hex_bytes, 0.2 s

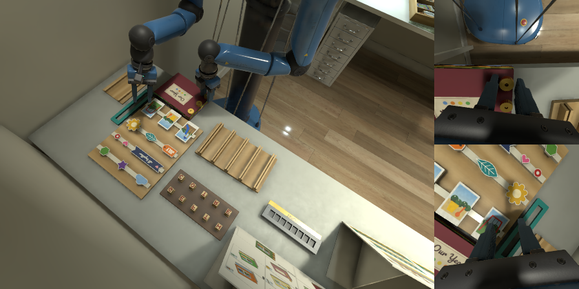R -230 695 543, -15 94 -31, -95 -22 -21, 42. L 16 747 615, 0 100 0, 67 -1 -74, 32. Base. Camera 788, 7 89 46, 100 -8 0

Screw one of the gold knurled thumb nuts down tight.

8008008008008008008ED8008018067FD8082E8A90800800800
